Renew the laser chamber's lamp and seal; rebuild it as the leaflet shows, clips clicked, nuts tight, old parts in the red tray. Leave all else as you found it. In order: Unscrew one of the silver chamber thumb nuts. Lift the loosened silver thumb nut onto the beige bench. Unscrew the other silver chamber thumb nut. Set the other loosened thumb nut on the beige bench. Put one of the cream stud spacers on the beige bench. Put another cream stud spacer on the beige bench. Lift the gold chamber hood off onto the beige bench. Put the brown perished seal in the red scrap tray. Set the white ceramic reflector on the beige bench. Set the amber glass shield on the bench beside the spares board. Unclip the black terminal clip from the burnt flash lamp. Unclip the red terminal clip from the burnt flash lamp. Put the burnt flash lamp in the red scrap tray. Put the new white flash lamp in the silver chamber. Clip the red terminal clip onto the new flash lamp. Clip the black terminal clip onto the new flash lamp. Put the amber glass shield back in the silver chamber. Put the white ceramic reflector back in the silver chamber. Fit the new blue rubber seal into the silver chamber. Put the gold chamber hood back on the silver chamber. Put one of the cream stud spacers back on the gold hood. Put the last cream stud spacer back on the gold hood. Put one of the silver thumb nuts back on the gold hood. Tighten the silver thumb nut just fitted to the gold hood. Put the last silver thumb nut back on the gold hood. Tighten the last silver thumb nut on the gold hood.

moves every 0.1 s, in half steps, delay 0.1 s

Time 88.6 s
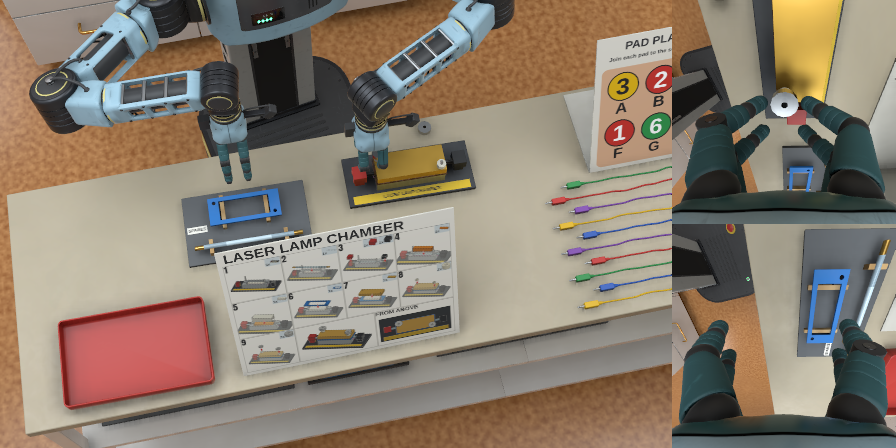C567 R441922471500600500516500401112t519434631i519566631m481566631r481434631e367886476 L507932472500600500504500400033t518525631i519475631m481475631r481525631e562878525

L510500523500646500500
L513500520500648500500e516510514
L519500519500648500500
L521500515500648500500
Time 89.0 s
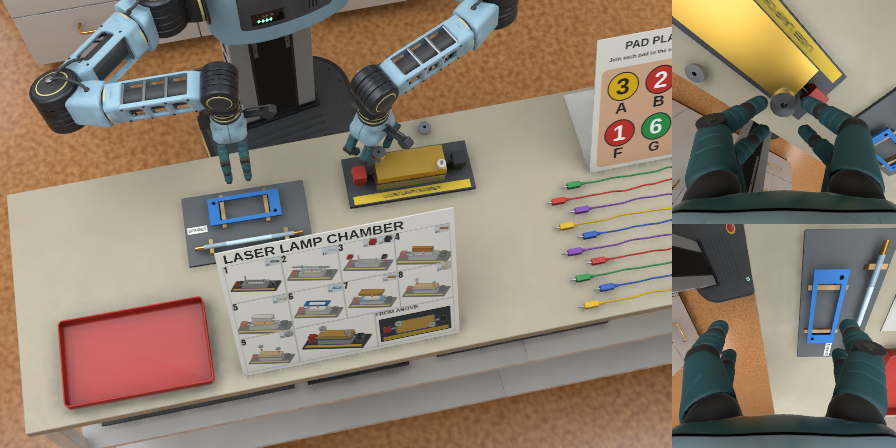C567 R441922471500600500516500401112t519434631i519566631m481566631r481434631e367886476 L508932476500600500428500431033t518525631i519475631m481475631r481525631e564880527

L522498511500646500500
L521498507500640500500
L517498503500600500500
L511500502500556500500
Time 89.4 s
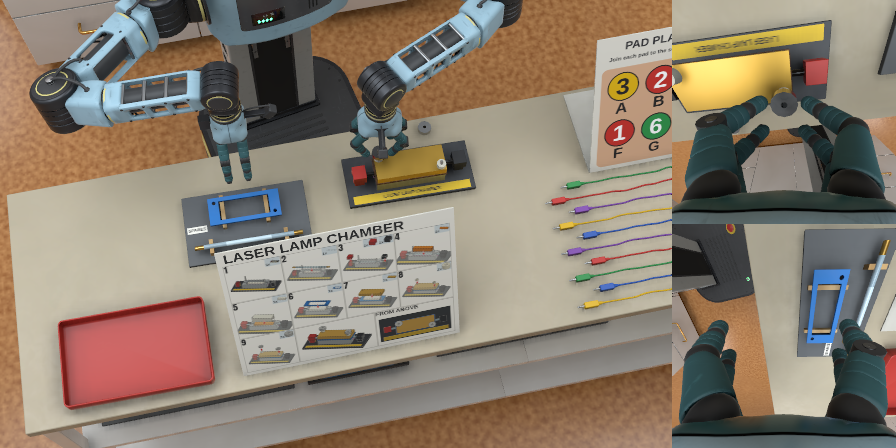C567 R441922471500600500516500401112t519434631i519566631m481566631r481434631e367886476 L512932477500600500400500505033t518525631i519475631m481475631r481525631e567882529

hold
L500500502
hold
hold
Lt500495500i500509500m500504500r500491500
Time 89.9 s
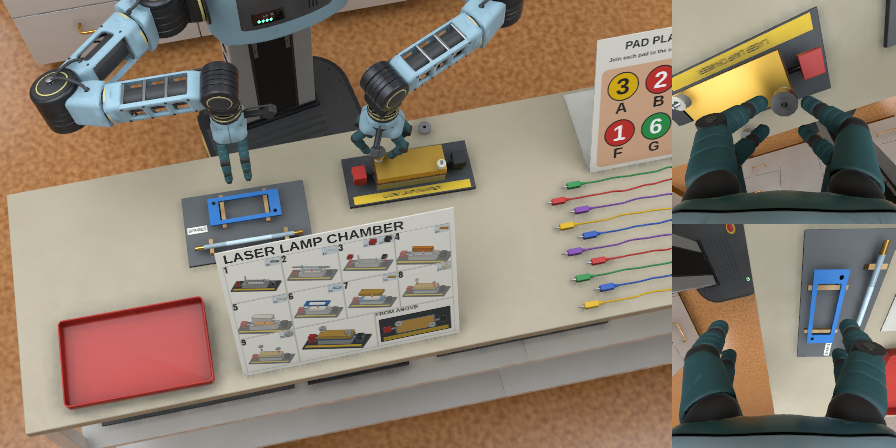C567 R441922471500600500516500401112t519434631i519566631m481566631r481434631e367886476 L512932477500600500402500520033t518525631i519475631m481475631r481525631e568883530

L500498502500498500500
L498498502500496500500t500495500i500504500m500504500r500495500
L498500502500492500500t500495500i500498500m500504500r500496500
L496500503500482500500t501500500m500504500
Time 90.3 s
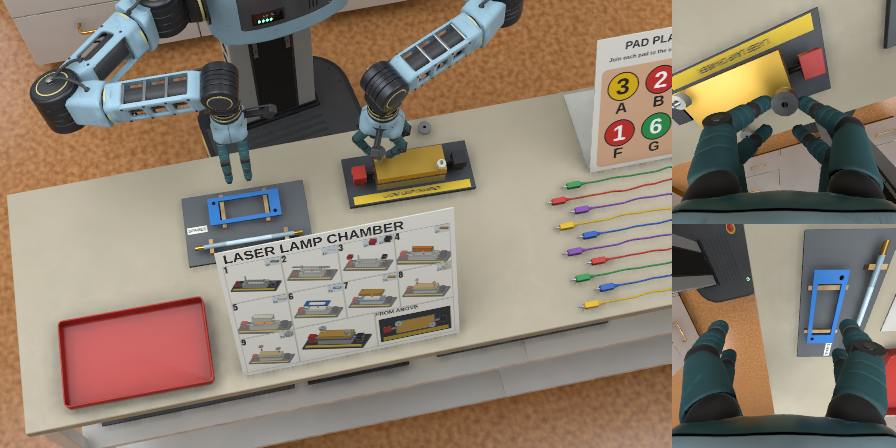C567 R441922471500600500516500401112t519434631i519566631m481566631r481434631e367886476 L512932477500600500402500519024t518521631i519480631m481479631r481518631e567883530

L494500503500468500500t500501500m500504500
L490498502500432500500t500496499i500505499m500503499r500497499
L484498499500398500500t500489497i500515496m500511496r500488496e488488490
L481498495500370500500t500483494i500523491m500519492r500480491e486480490
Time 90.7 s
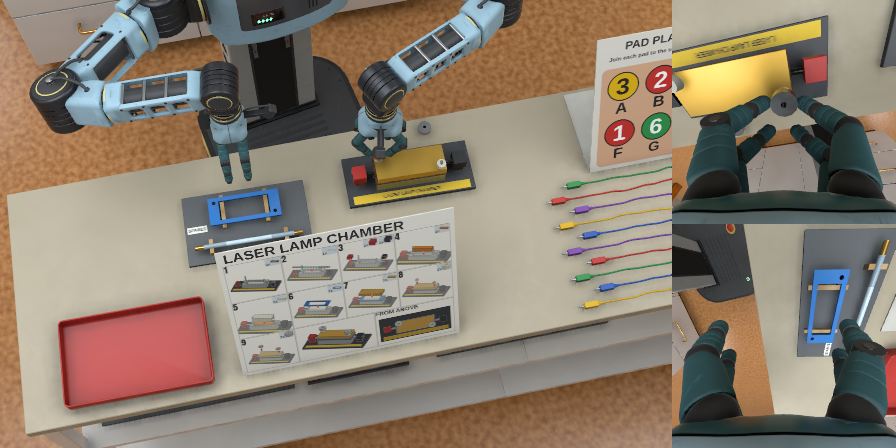C567 R441922471500600500516500401112t519434631i519566631m481566631r481434631e367886476 L511932477500600500400500495024t518520631i519479631m481483630r481514630e567883529

L481498493500360500500t500483493i500524490m500519491r500480490e484480488
L482496489500356500500t500482493i500525489m500514494
L486496486500356500500m500512494r500488494
L489496484500354498500
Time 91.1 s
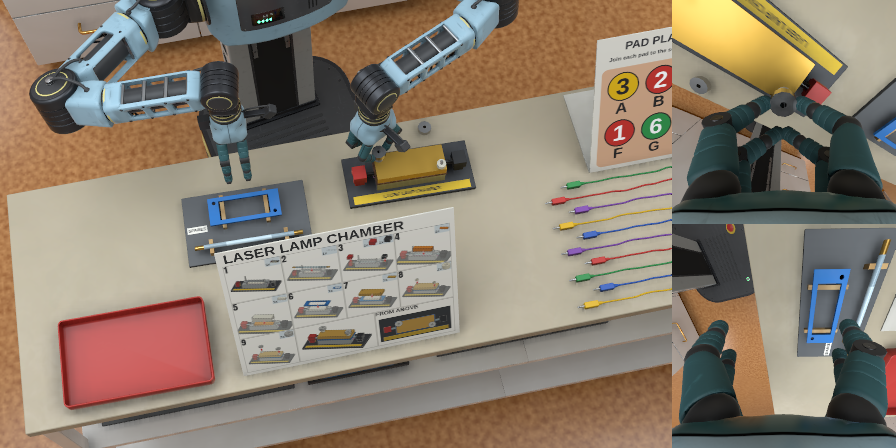C567 R441922471500600500516500401112t519434631i519566631m481566631r481434631e367886476 L508932476500600501433500426021t518518631i519481631m481493627r481504627e565880528

L493496481500356498500
L499496480498354498500
L503496481498356500500
L507496483498354500500
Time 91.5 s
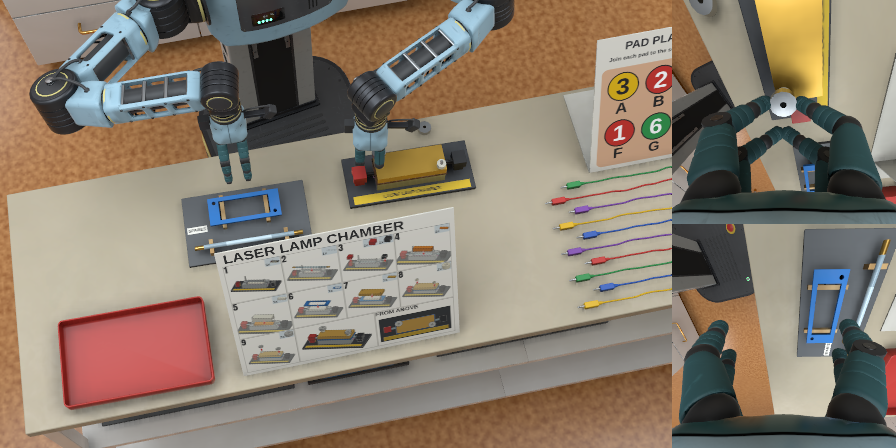C567 R441922471500600500516500401112t519434631i519566631m481566631r481434631e367886476 L507932472500600501509501400021t518518631i519480631m481493627r481504627e562878525

L512494484500356500500
L514494486500356500500e494482501
L516494489500356500500e496480503
L521496493500354500500e499480506
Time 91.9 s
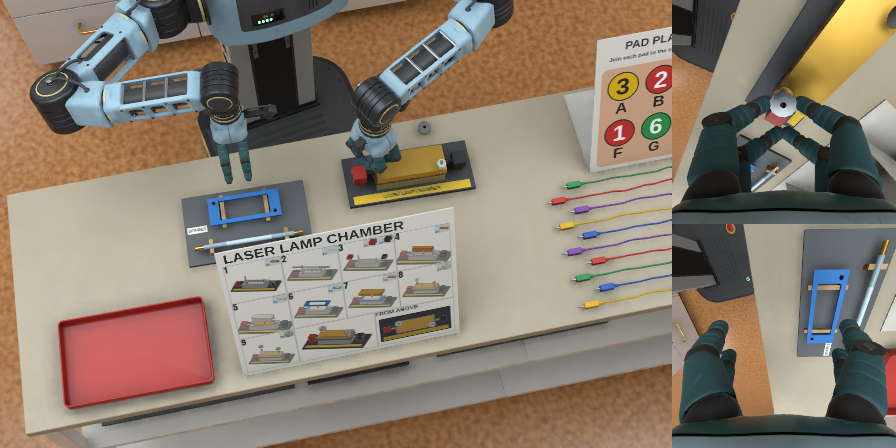C567 R441922471500600500516500401112t519434631i519566631m481566631r481434631e367886476 L509932469499600500579501438021t518518631i519480631m481493627r481504627e561876525

L524498496500354500500
L522498500500356500500
L521498505500364500500
L515498506500402500500
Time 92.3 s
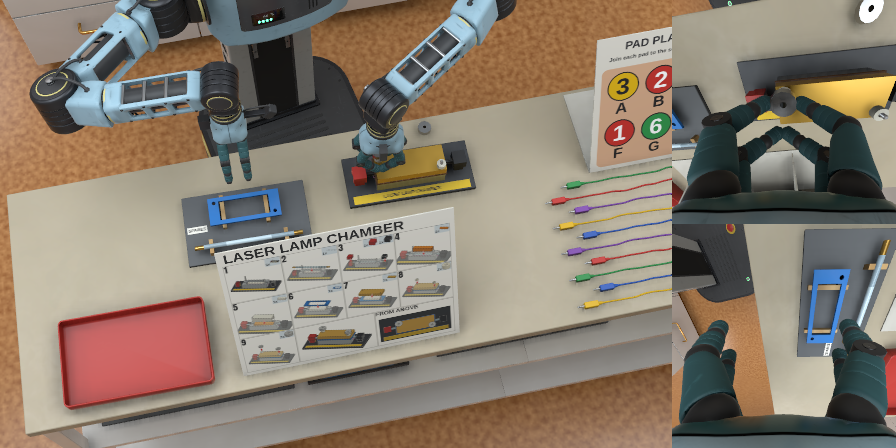C567 R441922471500600500516500401112t519434631i519566631m481566631r481434631e367886476 L512931468499600500599501516021t518518631i519480631m481493627r481504627e561873527

L509498505500444500500
hold
hold
hold
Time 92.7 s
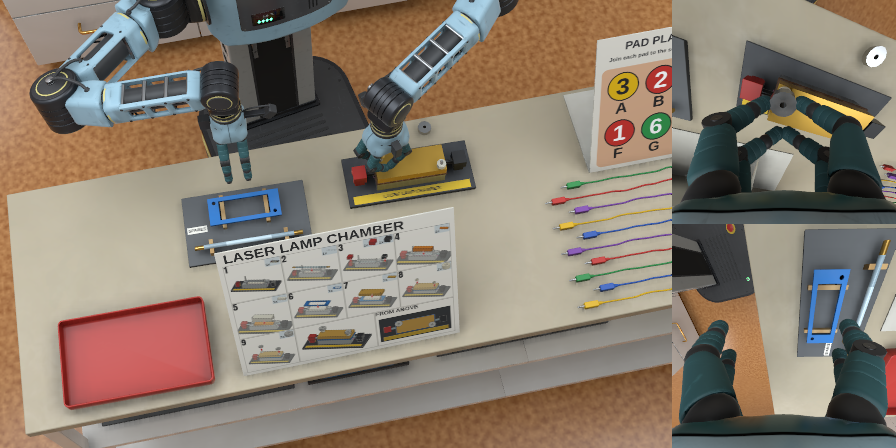C567 R441922471500600500516500401112t519434631i519566631m481566631r481434631e367886476 L514931468500600500588500548021t518518631i519480631m481493627r481504627e562872528

hold
L500480502
L501464504500506500500
L502458510500528500500
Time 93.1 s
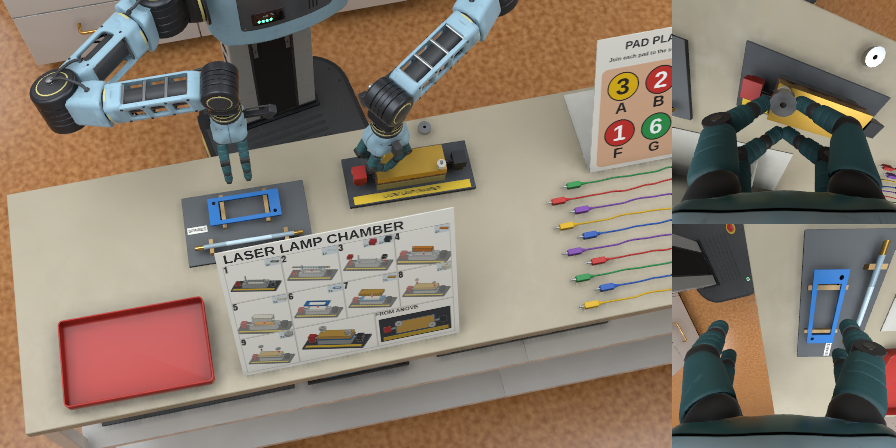C567 R441922471500600500516500401112t519434631i519566631m481566631r481434631e367886476 L514930468500600500588500548021t518518631i519480631m481493627r481504627e562872528

L503466516500558500500
L503474520500594500500
L505480521500622500500
L506484525500638500500
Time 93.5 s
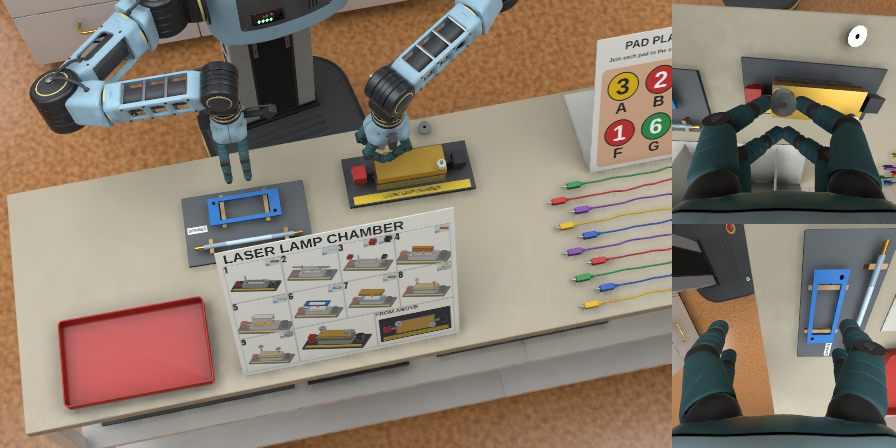C567 R441922471500600500516500401112t519434631i519566631m481566631r481434631e367886476 L514924470499600500599501515021t518518631i519480631m481493627r481504627e563871529

L507488531500644498500
L508494539500646500500e521510519
L512498547500646500500
L512502551500646500500
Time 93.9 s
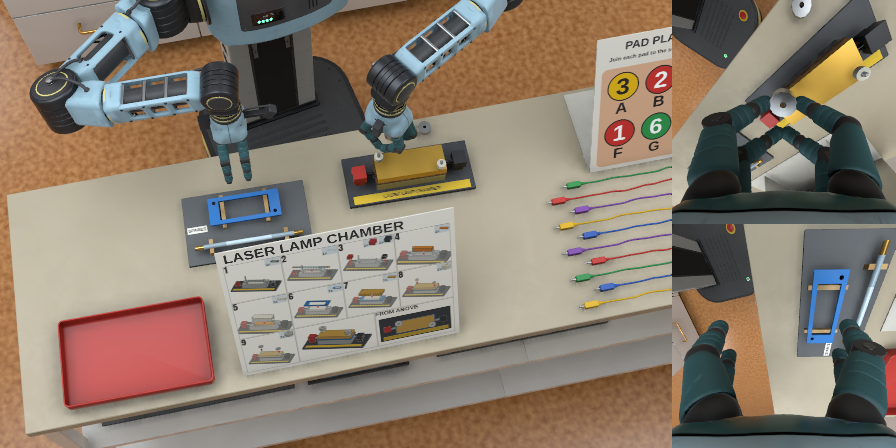C567 R441922471500600500516500401112t519434631i519566631m481566631r481434631e367886476 L515923475500600500579500438021t518518631i519480631m481493627r481504627e566873532

L515506552500646500500
L512512551500646498500
L512518547502646498500
L509524545500646500500
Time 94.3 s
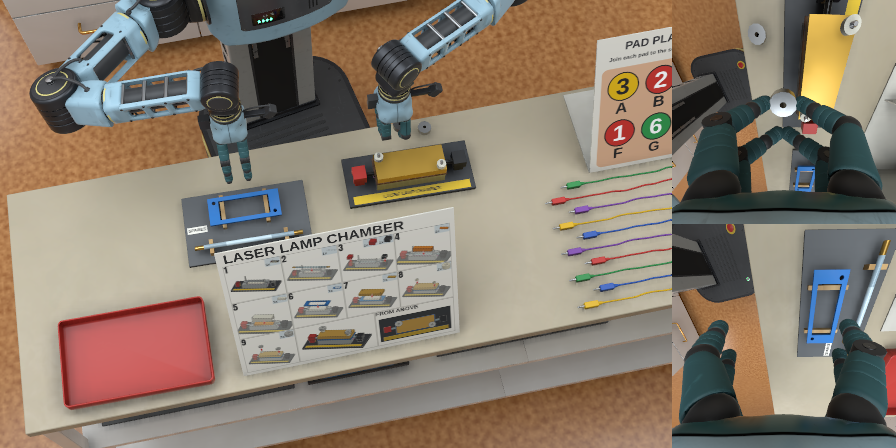C567 R441922471500600500516500401112t519434631i519566631m481566631r481434631e367886476 L517924483500600500507500400021t518518631i519480631m481493627r481504627e571876537

L509528543502646500500e522524525
L511532541500646500500e520524525
L510534537500646500500e518522523
L507540529500646500500
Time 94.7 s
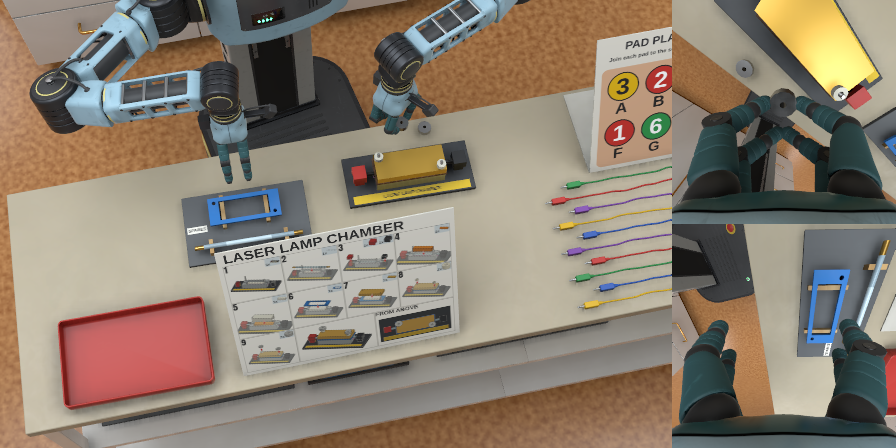C567 R441922471500600500516500401112t519434631i519566631m481566631r481434631e367886476 L519929490500600500431500427021t518518631i519480631m481493627r481504627e575880541

L503544522500646500500
L502548514500646500500
L502550512500646500500
L502548510500646500500e505522505
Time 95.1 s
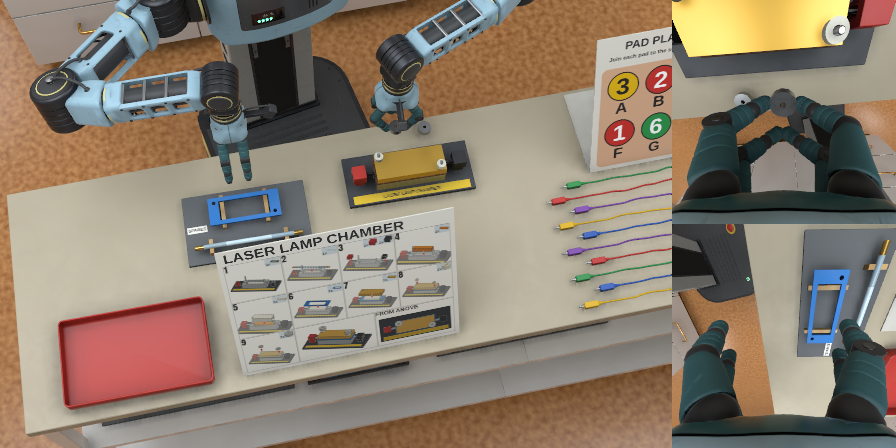C567 R441922471500600500516500401112t519434631i519566631m481566631r481434631e367886476 L520936493500600500400500502021t518518631i519480631m481493627r481504627e577885543

L501544508500646500500
L501538506500646500500
L501534504500642500500
L500532502500624500500
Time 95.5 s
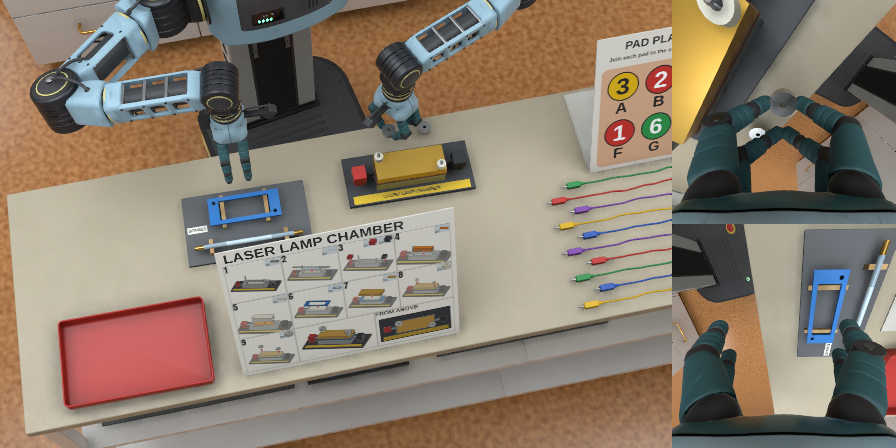C567 R441922471500600500516500401112t519434631i519566631m481566631r481434631e367886476 L520944494500600500434500575021t518518631i519480631m481493627r481504627e578889544

L500532502498596500500
L500530502498560500500
L500526502
L498520502500510500500
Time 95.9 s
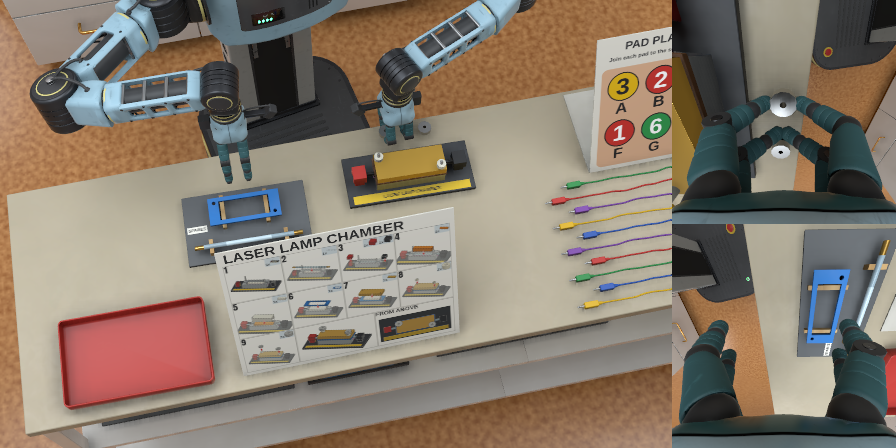C567 R441922471500600500516500401112t519434631i519566631m481566631r481434631e367886476 L520949494500600500480500598021t518518631i519480631m481493627r481504627e578892544

L498514502
hold
L500502502
hold
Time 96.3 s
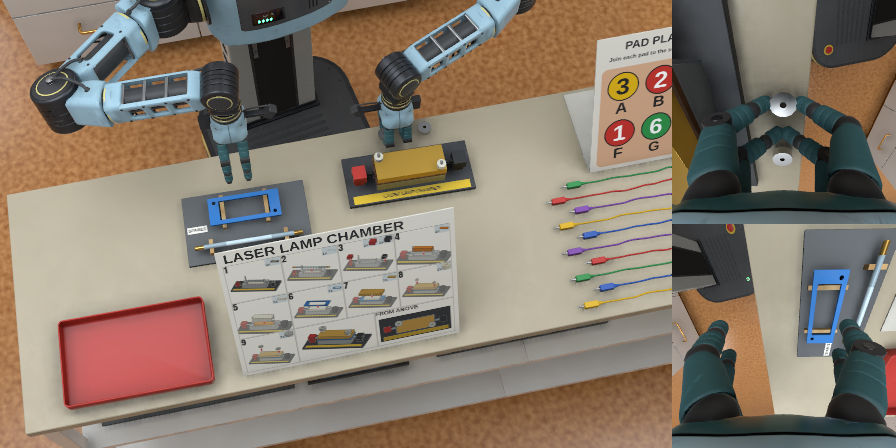C567 R441922471500600500516500401112t519434631i519566631m481566631r481434631e367886476 L520952494500600500483500598021t518518631i519480631m481493627r481504627e578893544

hold
Lt500492497i500514495m500506497r500494497
Lt500501500i500501500m500501500r500501500
Lt500502500i500498500m500498500r500502500
Lt500504500i500496500m500496500r500504500
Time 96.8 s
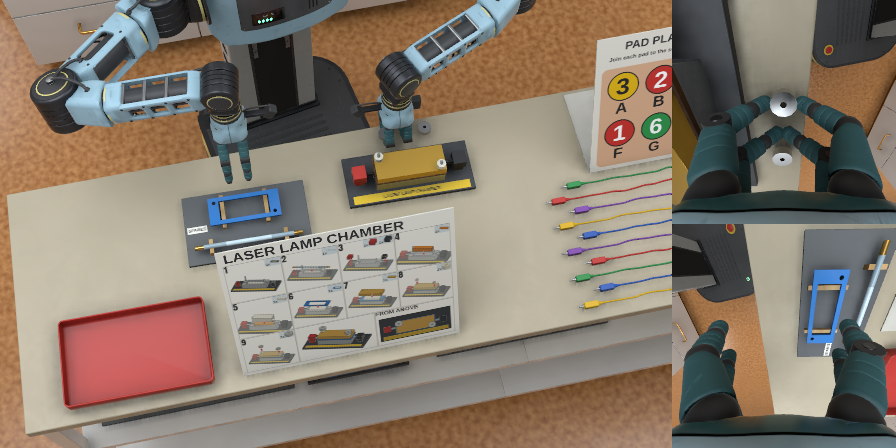C567 R441922471500600500516500401112t519434631i519566631m481566631r481434631e367886476 L520952494500600500482500598025t518520631i519479631m481492627r481506627e578894544

Lt500507500i500492500m500489502r500513502
Lt500507500m500487503r500516503
Lt500503500i500498500m500488503r500514503
Lm500491502r500509502
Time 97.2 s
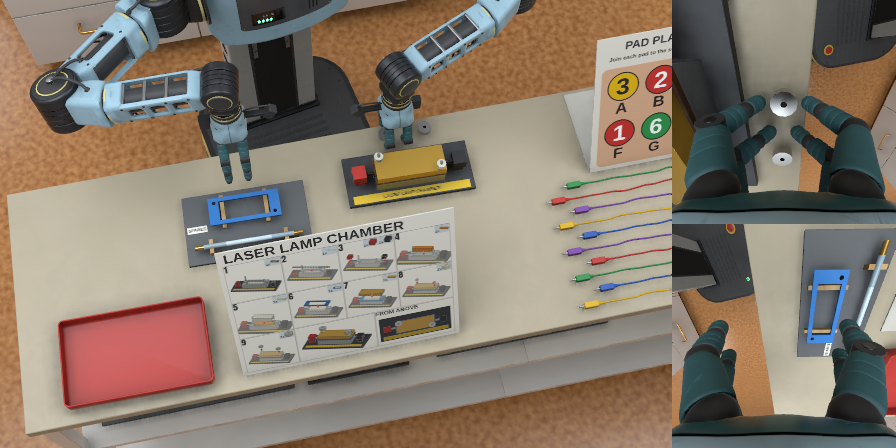C567 R441922471500600500516500401112t519434631i519566631m481566631r481434631e367886476 L520952494500600500482500598038t518527631i519472631m481482630r481518630e578894544

L500496502r500506501
L500492502
L500480502m500498500
L498464502
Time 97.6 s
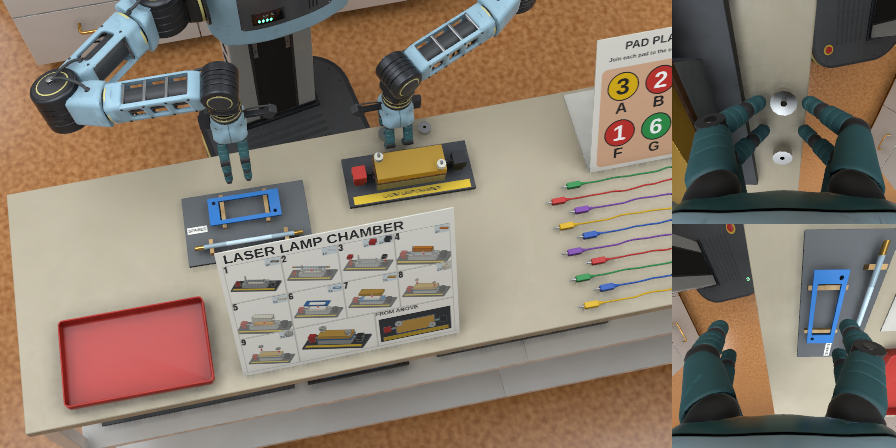C567 R441922471500600500516500401112t519434631i519566631m481566631r481434631e367886476 L520951494500600500482500598036t518526631i519473631m481475631r481525631e578893544

L498436500500498500500e500468500
L498402498500492500500
L495386479500486500500
L488388451500478500500
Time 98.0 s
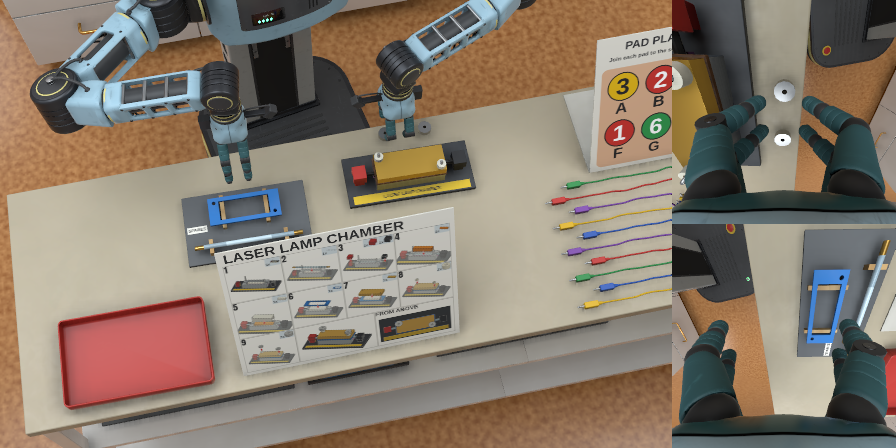C567 R441922471500600500516500401112t519434631i519566631m481566631r481434631e367886476 L520940494500600500480500598036t518526631i519474631m481474631r481526631e578889544

L482410426500474500500
L480438412500472500500
L481462418500474500500
L486480437500478500500
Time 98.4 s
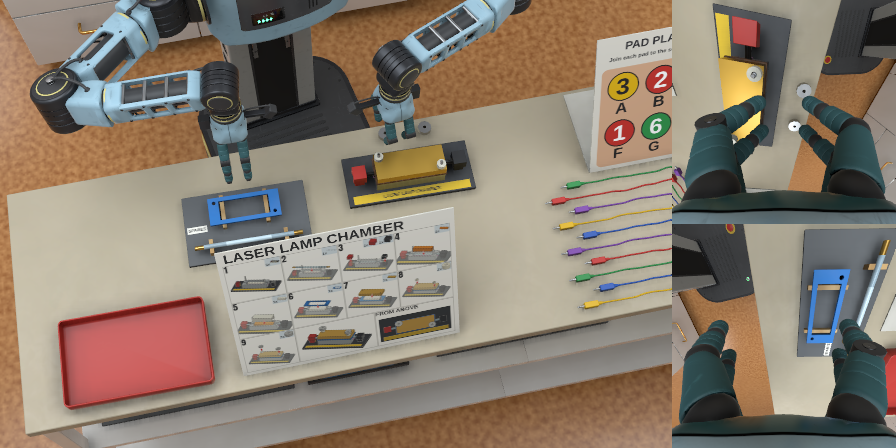C567 R441922471500600500516500401112t519434631i519566631m481566631r481434631e367886476 L517926482500600500467500594036t518526631i519474631m481474631r481526631e573882537

L489490459498484500500
L494494477
hold
L499498496
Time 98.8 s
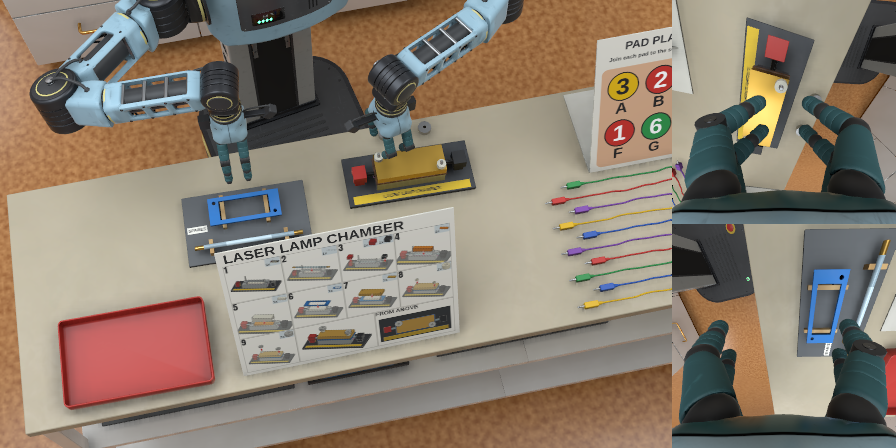C567 R441922471500600500516500401112t519434631i519566631m481566631r481434631e367886476 L516924475500600500459500591036t518526631i519474631m481474631r481526631e567881530

hold
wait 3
L500516502t500497499i500505499m500504499r500496499
L500532500t500487496i500520494m500519494r500481494
L500550500t500496499i500507498m500507499r500493499
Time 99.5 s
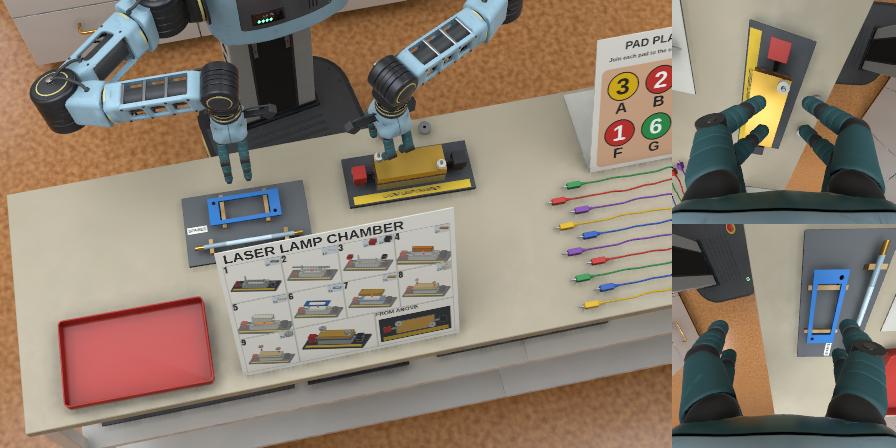C567 R441922471500600500516500401112t519434631i519566631m481566631r481434631e367886476 L516924475500600500459500591035t518526631i519474631m481475631r481525631e567881530

L502556500t500486496i500521492m500521492r500479492
L500550502t500504502i500493503m500493503r500507503
L500536502
L501522504t500508503
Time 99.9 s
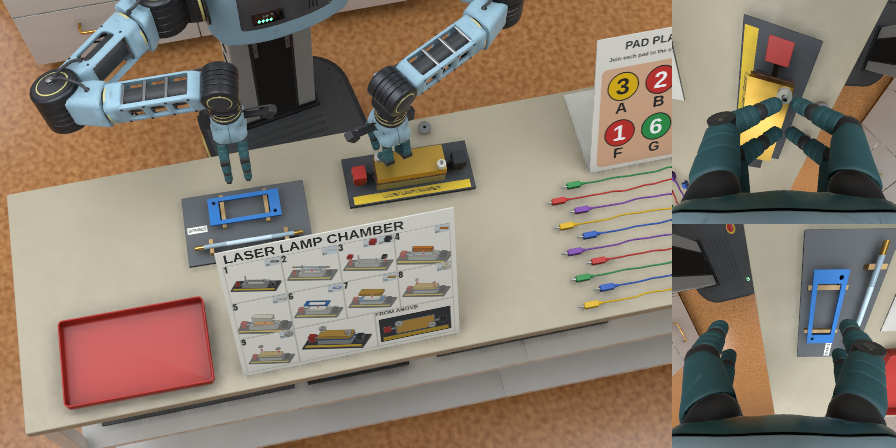C567 R441922471500600500516500401112t519434631i519566631m481566631r481434631e367886476 L516933474500600500458500591007t518514628i519491627m481491627r481509627e568885530

L500512502
L500506502
hold
Lr500501500
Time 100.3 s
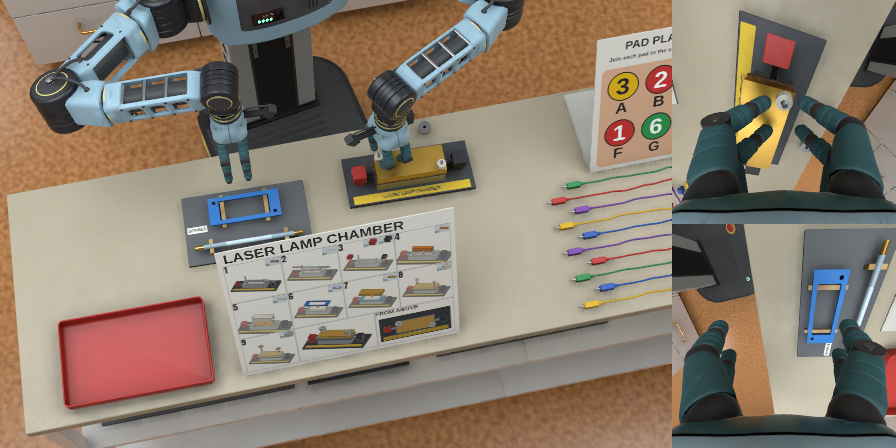C567 R441922471500600500516500401112t519434631i519566631m481566631r481434631e367886476 L516936474500600500459500591026t518522631i519479631m481479631r481521631e568886530

Li500499500m500499500
Li500498500
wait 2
Lt500495500i500504500m500504500r500495500
hold
Lt500495500r500495500
Lt500495500i500504500m500504500r500495500
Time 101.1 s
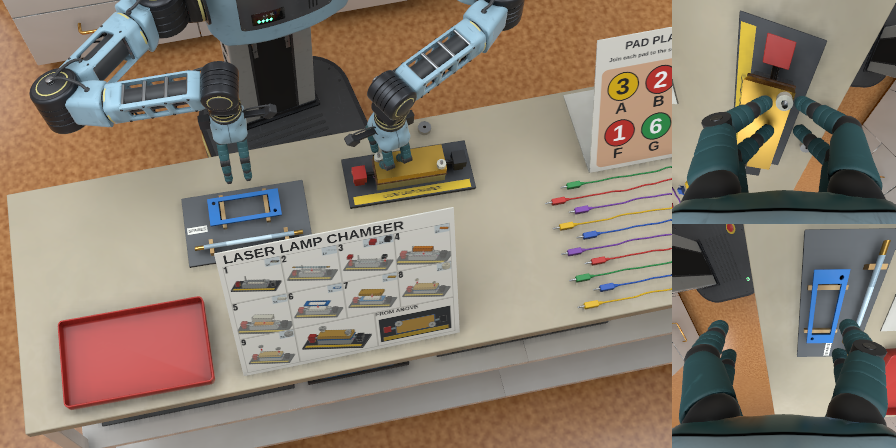C567 R441922471500600500516500401112t519434631i519566631m481566631r481434631e367886476 L516936474500600500458500591020t518518631i519481631m481481631r481518631e568886530

Lt500495500i500504500m500504500r500495500
Lt500497500i500504500m500504500r500495500
Lt500501500i500504500m500504500r500495500
Li500499500m500504500
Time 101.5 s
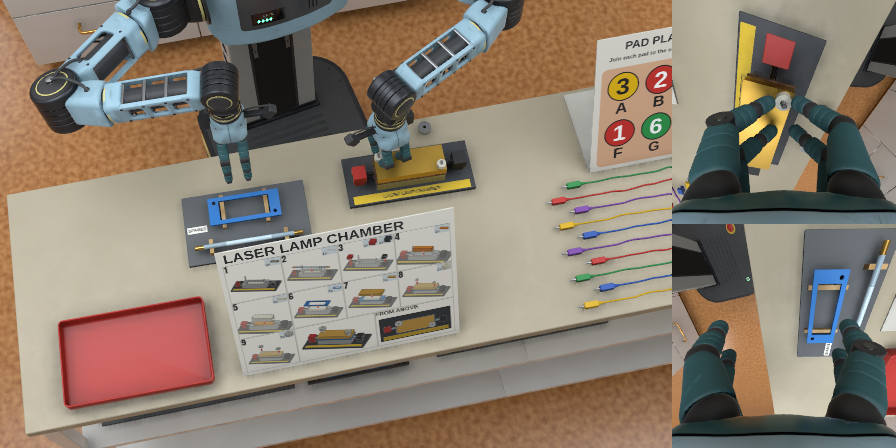C567 R441922471500600500516500401112t519434631i519566631m481566631r481434631e367886476 L516936474500600500459500591015t518515632i519484631m481485631r481513631e568886530

Li500499500m500504500
Lt500493498i500506498m500504498r500495498
Lt500489496i500512496m500509496r500490495
Lt500488495i500517493m500512494r500486493
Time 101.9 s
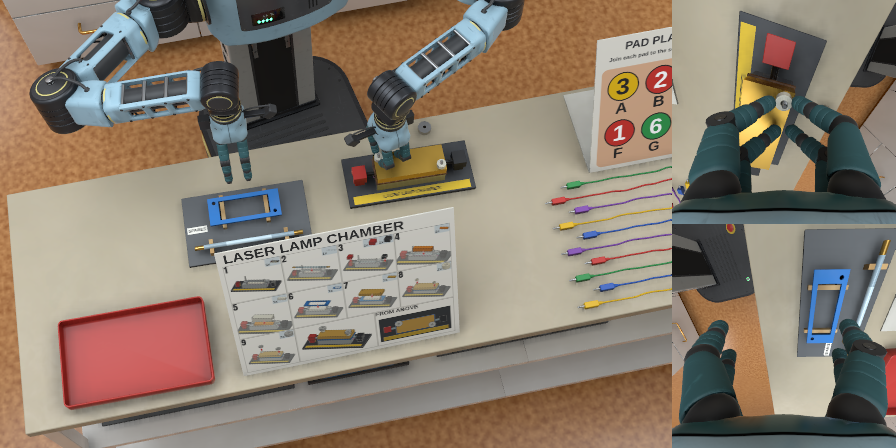C567 R441922471500600500516500401112t519434631i519566631m481566631r481434631e367886476 L516936474500600500459500591013t518514631i519484631m481490630r481508630e568886530

hold
Li500517493
L500488502i500516494
L500470502e496480499
L500446502
L497426505500506500500
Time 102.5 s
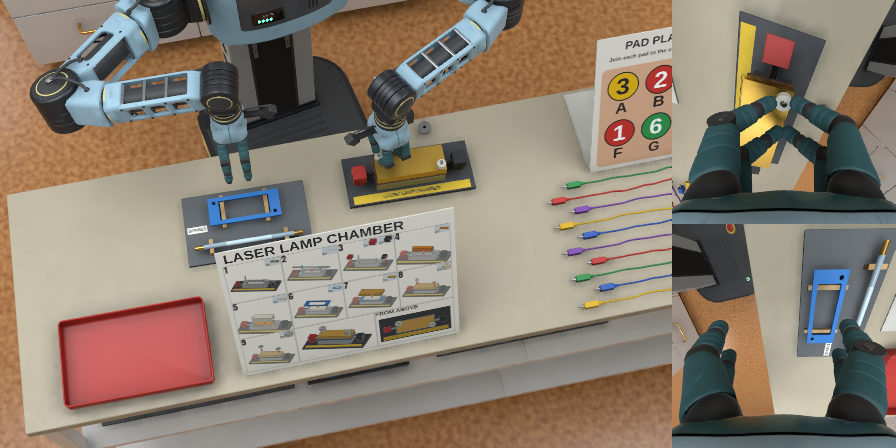C567 R441922471500600500516500401112t519434631i519566631m481566631r481434631e367886476 L516933474500600500459500591012t518513630i519485631m481493628r481504628e568884530

L482428517500510500500
L462452539500516500500
L439492559500520500500i500517493
L425532573500522500500
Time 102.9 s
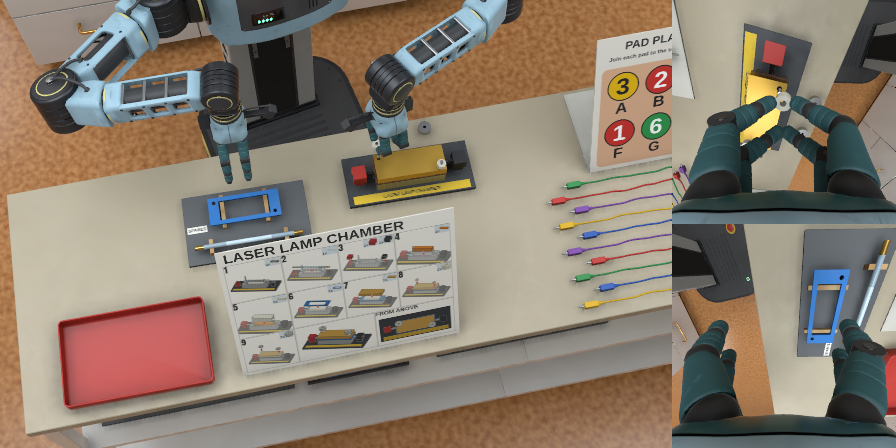C567 R441922471500600500516500401112t519434631i519566631m481566631r481434631e367886476 L513924476500600500463500593012t518513630i519485631m481493628r481504628e567880530

L426570571502522500500
L442602558502522500500
L464616538502520500500
L481614521500518502500
